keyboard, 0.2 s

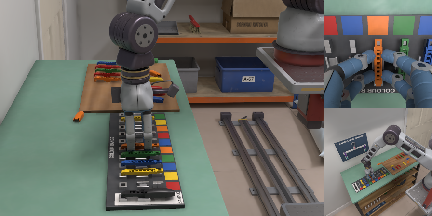R -41 486 967, 5 100 0, 10 0 -99, 7, tips 18 -11 147, 18 12 146, -18 12 146, -18 -12 146. Base. Camera 511, 1 38 92, 100 -2 0

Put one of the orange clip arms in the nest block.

> x7 thumb 0 -4 2 index 0 7 4 middle 0 6 3 ring 0 -6 3
